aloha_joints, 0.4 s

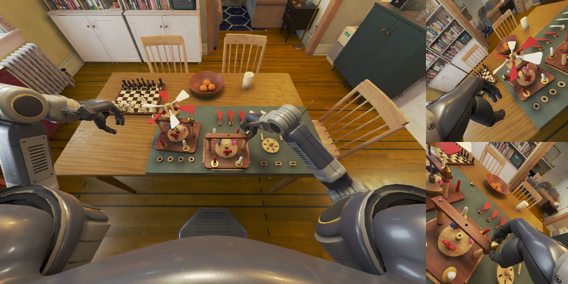R joints 57 47 -81 113 32 -80 32, 474 -161 194, -1 2 -100, 98 18 -1, 19, tips 14 29 125, 24 62 126, 7 65 125, -10 43 56, -22 41 51. L joints 76 53 -48 117 61 -102 3, 412 341 317, 0 0 -100, -99 17 0, 23, tips 15 -27 125, 24 -66 125, 6 -66 125, -10 -40 66, -21 -39 59. Torso joints 615. Base. Head 0 58. Camera 101 1 712, 53 0 -85, 0 -100 0
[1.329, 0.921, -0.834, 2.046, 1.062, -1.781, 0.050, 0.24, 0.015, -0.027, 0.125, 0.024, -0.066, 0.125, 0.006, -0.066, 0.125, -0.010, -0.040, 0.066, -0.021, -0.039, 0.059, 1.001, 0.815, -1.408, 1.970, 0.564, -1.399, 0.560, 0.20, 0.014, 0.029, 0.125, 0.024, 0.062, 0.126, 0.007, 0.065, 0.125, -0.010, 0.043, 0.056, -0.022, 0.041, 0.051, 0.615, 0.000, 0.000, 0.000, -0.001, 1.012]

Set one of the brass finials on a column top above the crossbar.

[1.327, 0.923, -0.834, 2.044, 1.061, -1.780, 0.051, 0.24, 0.015, -0.027, 0.124, 0.024, -0.066, 0.125, 0.006, -0.065, 0.125, -0.010, -0.040, 0.066, -0.021, -0.039, 0.060, 0.992, 0.821, -1.399, 1.969, 0.571, -1.409, 0.563, 0.05, 0.016, 0.042, 0.122, 0.022, 0.054, 0.124, 0.006, 0.060, 0.123, -0.011, 0.042, 0.056, -0.021, 0.041, 0.051, 0.615, 0.000, 0.000, 0.000, -0.001, 1.012]
